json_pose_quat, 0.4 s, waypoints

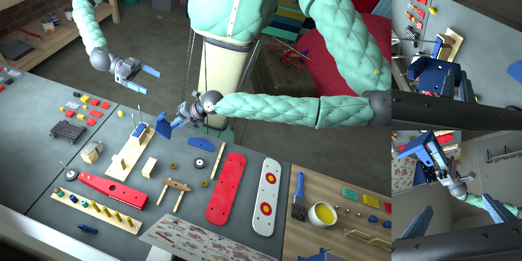R 501 -159 296, 0 99 -17, -100 0 0, 98. L 538 -41 139, 16 -63 -76, -20 73 -65, 10. Base. Camera 1080 187 854, -60 -15 -78, -35 93 9
{"right": {"position": [0.501, -0.159, 0.296], "rotation": [0.456, -0.541, 0.541, 0.454], "gripper": 0.098}, "left": {"position": [0.538, -0.041, 0.139], "rotation": [0.042, -0.125, 0.929, -0.346], "gripper": 0.010}, "base": [0.000, 0.000, 0.000]}

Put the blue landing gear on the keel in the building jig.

{"left": {"position": [0.505, -0.054, 0.183], "rotation": [0.014, -0.057, 0.834, -0.549], "gripper": 0.000}}
